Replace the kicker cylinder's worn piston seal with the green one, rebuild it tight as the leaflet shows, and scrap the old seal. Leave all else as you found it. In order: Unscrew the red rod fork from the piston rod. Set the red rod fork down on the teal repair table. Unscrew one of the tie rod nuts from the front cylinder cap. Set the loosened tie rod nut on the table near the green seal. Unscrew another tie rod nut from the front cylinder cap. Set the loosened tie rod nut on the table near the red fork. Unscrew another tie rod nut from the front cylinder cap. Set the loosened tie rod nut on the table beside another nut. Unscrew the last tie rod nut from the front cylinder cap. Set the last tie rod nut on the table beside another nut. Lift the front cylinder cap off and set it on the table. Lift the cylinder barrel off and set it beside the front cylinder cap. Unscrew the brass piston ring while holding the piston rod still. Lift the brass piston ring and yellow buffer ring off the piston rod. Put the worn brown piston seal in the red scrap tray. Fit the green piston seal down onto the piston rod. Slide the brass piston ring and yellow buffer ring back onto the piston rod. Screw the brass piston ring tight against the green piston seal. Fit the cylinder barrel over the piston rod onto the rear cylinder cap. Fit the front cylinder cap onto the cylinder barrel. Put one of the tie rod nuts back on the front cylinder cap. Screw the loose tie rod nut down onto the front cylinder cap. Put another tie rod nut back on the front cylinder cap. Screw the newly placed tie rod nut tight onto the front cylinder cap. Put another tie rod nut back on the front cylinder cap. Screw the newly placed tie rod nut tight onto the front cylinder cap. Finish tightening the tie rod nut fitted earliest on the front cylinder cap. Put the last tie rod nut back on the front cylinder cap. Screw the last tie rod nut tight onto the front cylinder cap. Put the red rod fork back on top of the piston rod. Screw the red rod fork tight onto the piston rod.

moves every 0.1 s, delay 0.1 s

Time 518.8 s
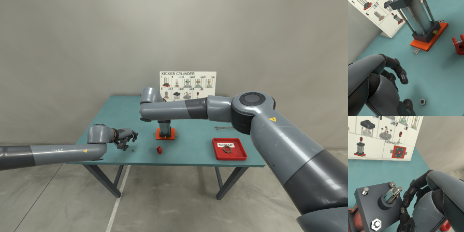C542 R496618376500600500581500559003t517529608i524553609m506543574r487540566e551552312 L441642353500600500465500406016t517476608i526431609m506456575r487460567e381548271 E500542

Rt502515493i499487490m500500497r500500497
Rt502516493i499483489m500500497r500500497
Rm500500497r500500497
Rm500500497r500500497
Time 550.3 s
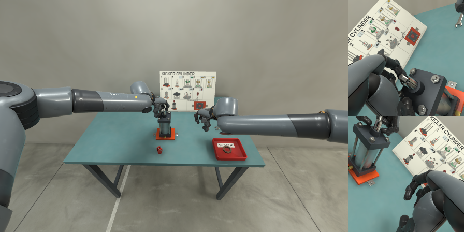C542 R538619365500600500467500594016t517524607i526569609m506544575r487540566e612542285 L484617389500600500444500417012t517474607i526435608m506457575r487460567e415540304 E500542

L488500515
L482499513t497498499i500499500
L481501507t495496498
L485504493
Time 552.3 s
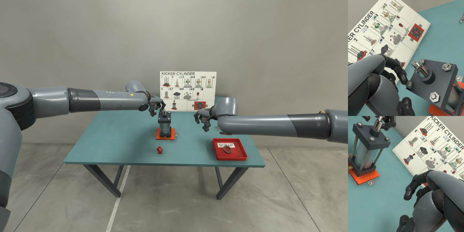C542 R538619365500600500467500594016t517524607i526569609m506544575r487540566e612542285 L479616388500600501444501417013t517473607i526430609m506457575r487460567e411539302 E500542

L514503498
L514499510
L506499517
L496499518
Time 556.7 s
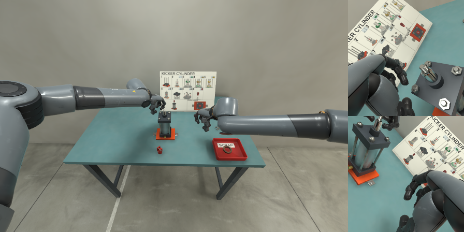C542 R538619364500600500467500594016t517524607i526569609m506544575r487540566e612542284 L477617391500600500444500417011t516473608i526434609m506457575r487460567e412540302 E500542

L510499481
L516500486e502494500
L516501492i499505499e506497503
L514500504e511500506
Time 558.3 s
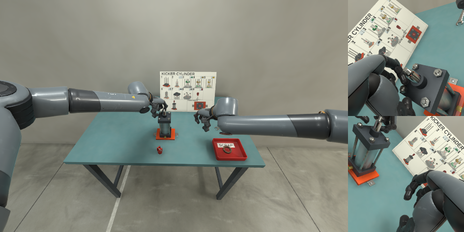C542 R538619365500600500467500594016t517524607i526569609m506544575r487540566e612542285 L482618386500600500444500417012t518474607i526434609m506457575r487460567e412539302 E500542

L510498515i500501500
L500498519
L490500517i500499500
L484500513t498499500
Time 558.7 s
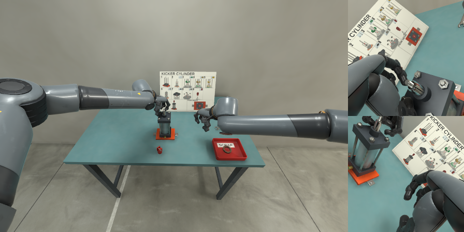C541 R538619365500600500467500594016t517524607i526569609m506544575r487540566e612542286 L483617392500600499444500417014t522476608i526434609m506457575r487460567e416540305 E500542

L482500511t495497499
L489502503t497497499
L494501496t499499500
L498499494
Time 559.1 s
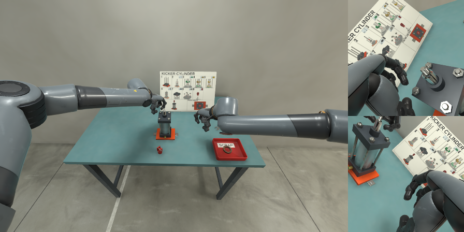C542 R538619364500600500467500594016t517524607i526569609m506544575r487540566e612542285 L478617393500600500444500417011t516473607i526434609m506457575r487460567e415540303 E500542

Lt501501500
hold
hold
hold
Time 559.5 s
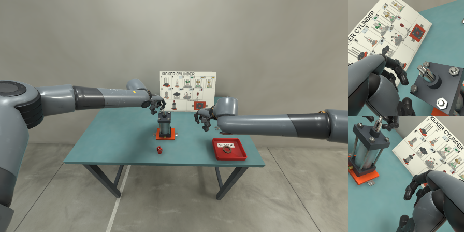C542 R538619365500600500467500594016t517524607i526569609m506544575r487540566e612542285 L478617393500600500444500417012t517474608i526434609m506457575r487460567e414540303 E500542

hold
L497500494
L496500489
L501501486
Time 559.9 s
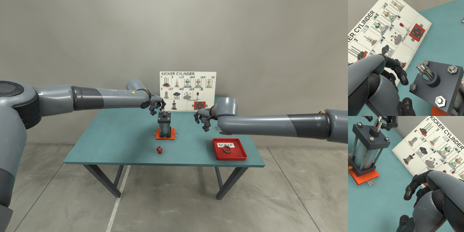C542 R538619365500600500467500594016t517524607i526569609m506544575r487540566e612542285 L477617390500600500444500417012t517474608i526434609m506457575r487460567e412540302 E500542

L510500485
L516501486e502494500
L516501491i500505499e506497503
L515500503
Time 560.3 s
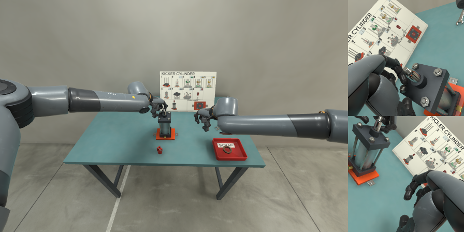C542 R538619365500600500467500594016t517524607i526569609m506544575r487540566e612542285 L482617386500600500444500417012t517474608i526433609m506457575r487460567e412538302 E500542

L512499515i500501500
L501499520
L491500517i500499500
L484499513
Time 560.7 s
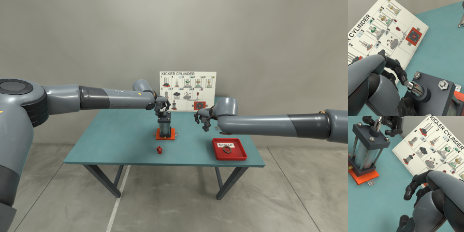C541 R538619365500600500467500594016t517524607i526569609m506544575r487540566e612542286 L484617392500600499444499417014t522476609i526434609m506457575r487460567e416540305 E500542

L481499511t495497499
L482501501t494496498
L488504487t498498499
L499500481t500499500
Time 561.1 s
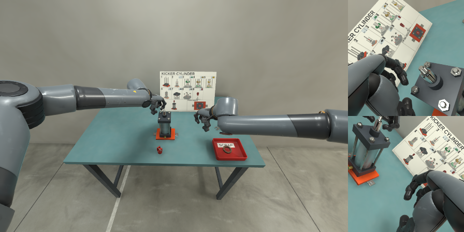C542 R538619364500600500467500594016t517524607i526569609m506544575r487540566e612542284 L477618391500600500444500417011t516473607i526434609m506457575r487460567e413540302 E500542

L510498480t501500500e495493496
L516499485t501501500e502494500
L516501491i500504499
L514500505i500503499
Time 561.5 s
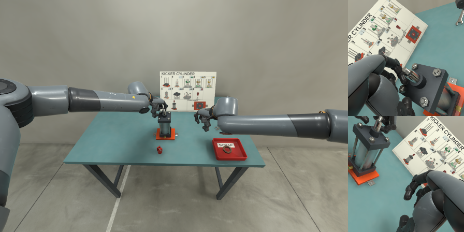C542 R538619365500600500467500594016t517524607i526569609m506544575r487540566e612542285 L482617386500600500444500417012t517473607i526433609m506457575r487460567e412538302 E500542

L511499515i500501500
L501499519
L491500517
L484499513
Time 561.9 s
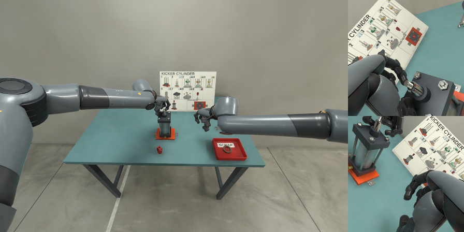C541 R538619365500600500467500594016t517524607i526569609m506544575r487540566e612542286 L484617392500600499444500417014t522476608i526434609m506457575r487460567e417540305 E500542

L481500511
L481502502t494496498
L487504488t498499499
L496500484
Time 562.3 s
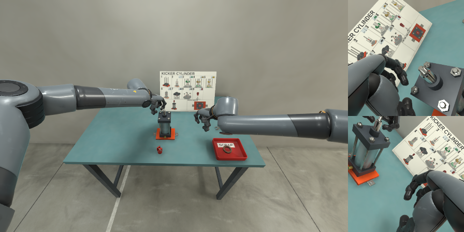C542 R538619364500600500467500594016t517524607i526569609m506544575r487540566e612542284 L477618391500600500444500417011t517473607i526434609m506457575r487460567e413540302 E500542

L506498487t501500500e497493497
L508499490
L509501489
L504501489
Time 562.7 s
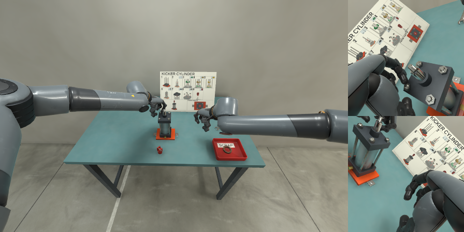C542 R538619364500600500467500594016t517524607i526569609m506544575r487540566e612542285 L479617387500600500444500417013t517473607i526431610m506457575r487460567e411538301 E500542

L503501489i500504499
L507501497
L513500507i500501500
L514500513i500499500
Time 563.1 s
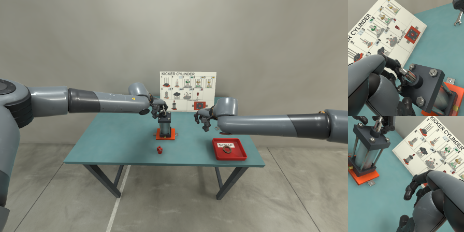C541 R538619365500600500467500594016t517524607i526569609m506544575r487540566e612542286 L483618386500600500444500417011t517473607i526435609m506457575r487460567e413539303 E500542

L509500514
L500500511
L494499508
L492499509t499500500
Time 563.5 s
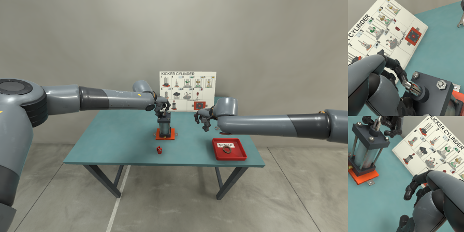C541 R538619365500600500467500594016t517524607i526569609m506544575r487540566e612542285 L484618391500600500444500417012t520474608i526434609m506457575r487460567e416540305 E500542

L492500511
L493500514t495498499
L495501514
L493503505t497496498
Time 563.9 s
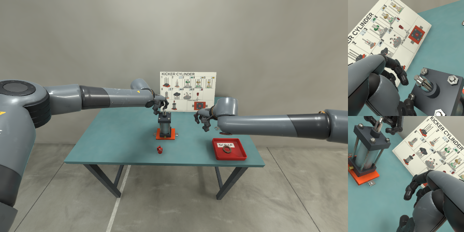C541 R538619365500600500467500594016t517524607i526569609m506544575r487540566e612542286 L482617395500600500444500417013t516475608i526434609m506457575r487460567e418541306 E500542

L488501495t500498499
L489498492t501500500e491494495
hold
hold
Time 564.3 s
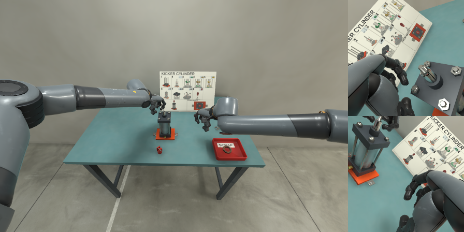C541 R538619365500600500467500594016t517524607i526569609m506544575r487540566e612542286 L478617393500600500444500417011t517473607i526434609m506457575r487460567e415540304 E500542

hold
hold
hold
L505499494
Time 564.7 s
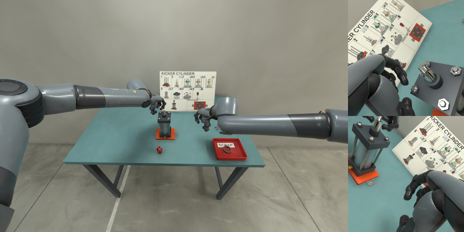C542 R538619364500600500467500594016t517524607i526569609m506544575r487540566e612542285 L478617393500600500444500417012t517473607i526434609m506457575r487460567e415539303 E500542

L511499489
L517500491
L518501497
L510501502
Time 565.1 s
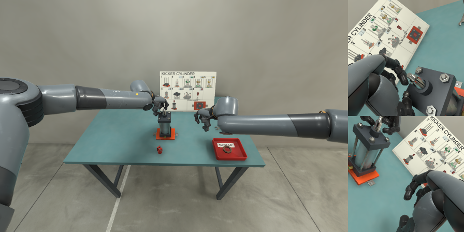C542 R538619365500600500467500594016t517524607i526569609m506544575r487540566e612542285 L484617390500600500444500417012t517474608i526434609m506457575r487460567e416539305 E500542

L498500506
L493499509
L492500512
L493500514
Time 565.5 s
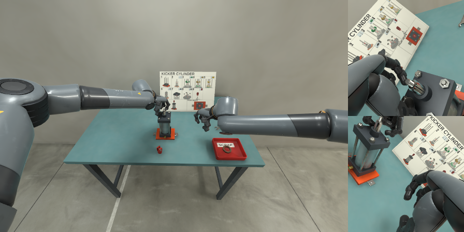C541 R538619365500600501467499594016t517524607i526569609m506544575r487540566e612542286 L483617393500600500444500417015t520476609i526434609m506457575r487460567e417540306 E500542

L494501515t496496497
L492502506t497495497
L488502497t499497498e490494494
L490500493t501500500
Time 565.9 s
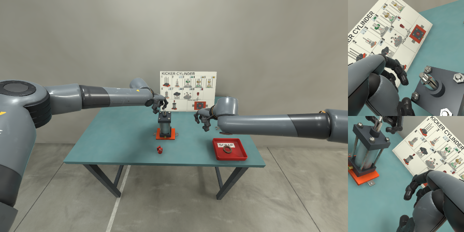C542 R538619364500600500467500594016t517524607i526569609m506544575r487540566e612542284 L479618393500600500444500417011t516472607i526434609m506457575r487460567e415540304 E500542

L496498495t501501501
hold
hold
hold
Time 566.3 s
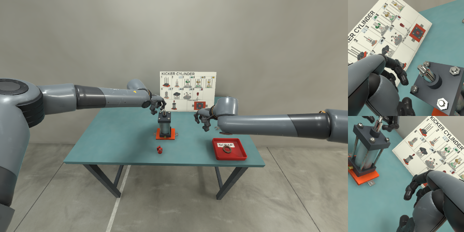C542 R538619365500600500467500594016t517524607i526569609m506544575r487540566e612542285 L478617393500600500444500417011t517473608i526434609m506457575r487460567e415539304 E500542

hold
L503498496500496500500
L506498493500493500500
L508499493500492500500
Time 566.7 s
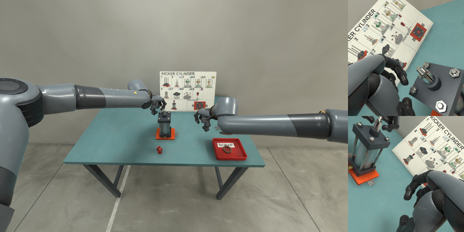C542 R538619365500600500467500594016t517524607i526569609m506544575r487540566e612542285 L480617392500600500449500414011t517473608i526434609m506457575r487460567e415538304 E500542

L507502495500494500500
L504502497500497500500
hold
hold
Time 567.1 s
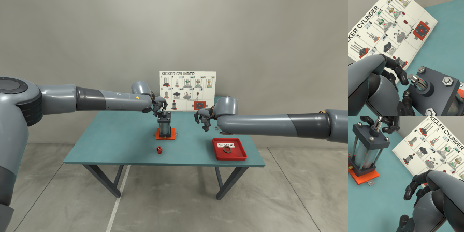C542 R538619364500600500467500594016t517524607i526569609m506544575r487540566e612542285 L481618390500600500454500411012t517473608i526434609m506457575r487460567e415538304 E500542

hold
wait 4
L500500500t500495500i499505500
hold
Li499505500
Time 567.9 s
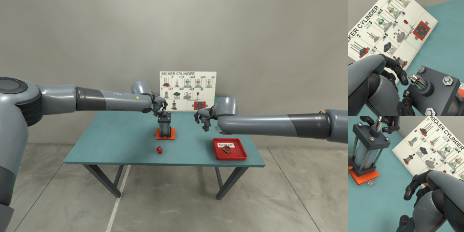C542 R538619365500600500467500594016t517524607i526569609m506544575r487540566e612542285 L481618390500600500454500411008t517471608i525436609m506457575r487460567e415538304 E500542

L500500500i499505500
Lt500503500i499505500
Lt500504500i499505500
Li499505500
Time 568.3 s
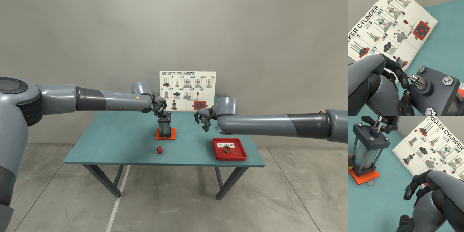C542 R538619365500600500467500594016t517524607i526569609m506544575r487540566e612542285 L481618391500600500454500411004t517470608i525443609m506457575r487460567e415538304 E500542

Li499505500
Lt501498499i500501499
Lt501492498i500505496m500500498r500500498
Lt501487495i499510492m500500497r500500497
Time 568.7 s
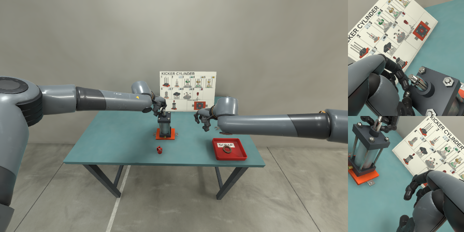C542 R538619364500600500467500594016t517524607i526569609m506544575r487540566e612542285 L481618391500600500454500411004t517471607i525446609m506457575r487460567e415538304 E500542

Lt501487495i499512492
Lt501492497i499509494m500500497r500500497
Lt501495498i499506496m500500497r500500497
Lm500500497
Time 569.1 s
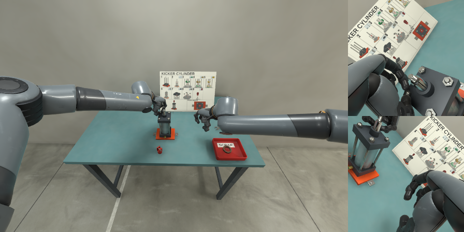C542 R538619365500600500467500594016t517524607i526569609m506544575r487540566e612542285 L481618391500600500454500411002t517469607i525445609m506457571r487460563e415538304 E500542

Lm500500497r500500497
Lm500500497
L499501500500506500500
L499501500500516500500m500500497r500499497
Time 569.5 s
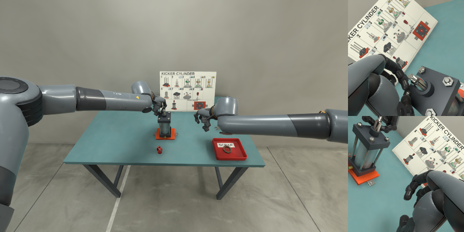C542 R538619365500600500467500594016t517524607i526569609m506544575r487540566e612542285 L481618391500600500451500413002t517469607i525445609m506456567r487460560e415538304 E500542

L500500501500523500500t501494498i499508495m500500497
L500501501500525500500t501492497i499510494m500499498
L500501501500526501500t501490496i499511492m500499498r500499499
L500501501500526501500t501489495i499512491m500499499r500498499
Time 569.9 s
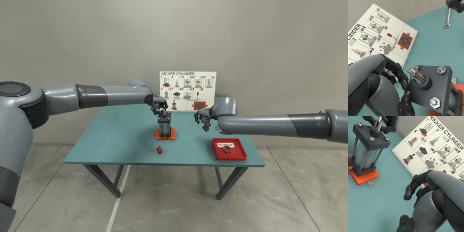C541 R538619365500600500467500594016t517524607i526569609m506544575r487540566e612542285 L482618391499600500423500436002t518469607i525445609m506456564r487458557e416543305 E500542

L500501501500526500500t501487494i499514490
L500501501500527500500t501486494
L500501501500521500500
L499501501499511500500i499515490
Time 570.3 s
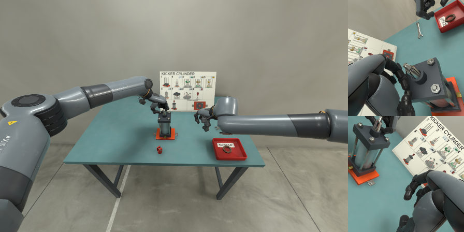C542 R538619365500600500467500594016t517524607i526569609m506544575r487540566e612542285 L482617390500600501406500467002t518469607i525445609m506455563r486457556e420552307 E500542

L500500500500498500500
hold
hold
hold
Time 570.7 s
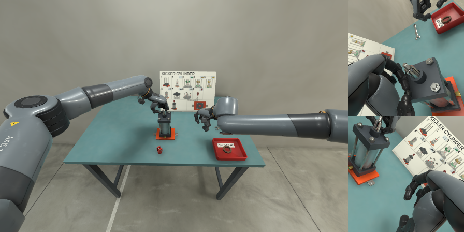C542 R538619365500600500467500594016t517524607i526569609m506544575r487540566e612542285 L482617390500600501406500465002t518469607i525445609m506455563r486457556e420551307 E500542

hold
L500500501500501500500t501489496i499512492
Lt500496498i499505497
L500499501t500501500i500499500
L500498500
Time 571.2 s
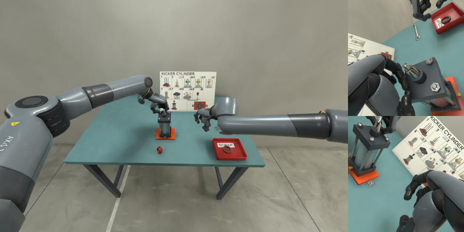C542 R538619365500600500467500594016t517524607i526569609m506544575r487540566e612542285 L482617391500600501406500466003t518469607i525445609m506455563r486457556e420551307 E500542

L499493500t500502500i500498500
L498488501t500503500i500497500
L489484505t500507501i501489500m500501505r500502504
L476485508500499500500t499507501i501488500m500500506r500501505
